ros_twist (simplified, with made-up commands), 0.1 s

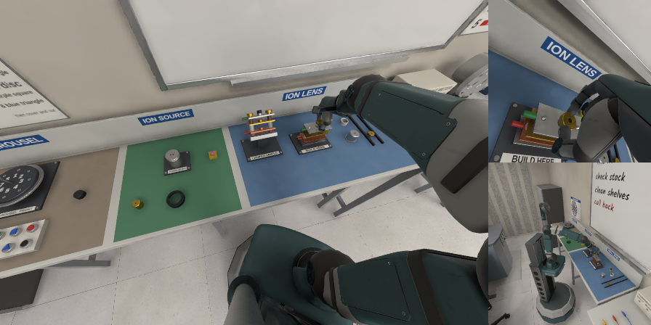R 507 116 120, 2 0 -100, 97 23 2, 10, tips 18 29 107, 19 63 109, 6 44 63. Base. Head 23 58. Camera 4 200 547, 49 20 -85, 38 -92 0

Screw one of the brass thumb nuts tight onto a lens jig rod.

twist: {linear: {x: -0.003, y: 0.051, z: -0.055}, angular: {x: -0.02, y: 0.00, z: 0.16}}
gripper: {position: 0.000}
thumb: {thumb_x: 0.000, thumb_y: 0.000, thumb_z: 0.000}
index: {index_x: 0.000, index_y: 0.000, index_z: 0.000}
middle: {middle_x: 0.000, middle_y: 0.000, middle_z: 0.000}
cmd_vel: {linear: {x: 0.000, y: 0.000}, angular: {z: 0.00}}
head: {pan: 0.00, tilt: 0.00}
